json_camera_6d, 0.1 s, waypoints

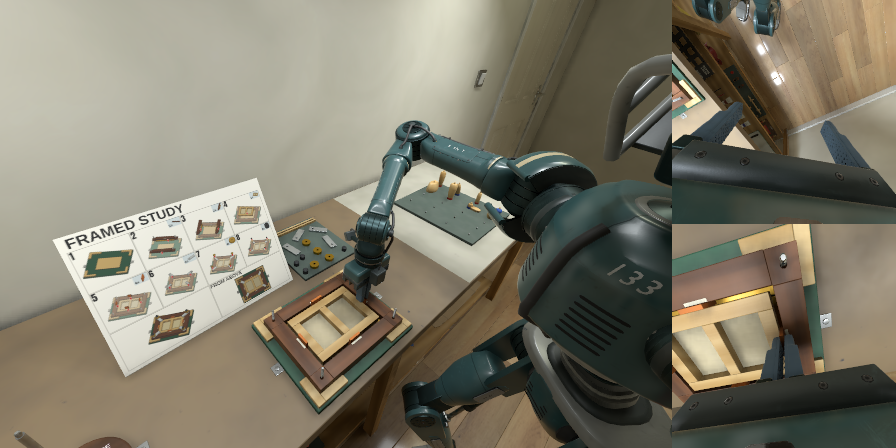R 66 180 760, -6 82 57, 74 -34 57, 4. L 109 308 228, -6 82 57, 3 57 -82, 110. Base. Camera 1432, 6 -82 -57
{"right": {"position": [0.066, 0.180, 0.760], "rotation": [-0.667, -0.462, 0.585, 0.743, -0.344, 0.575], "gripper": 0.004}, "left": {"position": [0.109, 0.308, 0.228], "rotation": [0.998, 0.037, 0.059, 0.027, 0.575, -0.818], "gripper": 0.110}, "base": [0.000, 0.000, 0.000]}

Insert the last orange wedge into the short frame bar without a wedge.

{"right": {"position": [0.066, 0.185, 0.763], "rotation": [-0.666, -0.462, 0.585, 0.743, -0.343, 0.575], "gripper": 0.000}, "left": {"position": [0.109, 0.308, 0.228], "rotation": [0.998, 0.038, 0.059, 0.026, 0.575, -0.818], "gripper": 0.110}, "base": [0.000, 0.000, 0.000]}
